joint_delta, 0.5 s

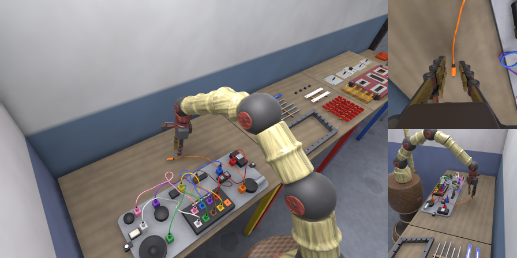R joints -12 35 17 76 5 51 109, 710 158 895, 1 7 -100, -98 18 0, 28. Torso joints 177. Base. Camera 31 411 1755, 64 -31 -70, -38 -92 6

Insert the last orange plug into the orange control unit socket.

R474536508480494470553500 B500500500
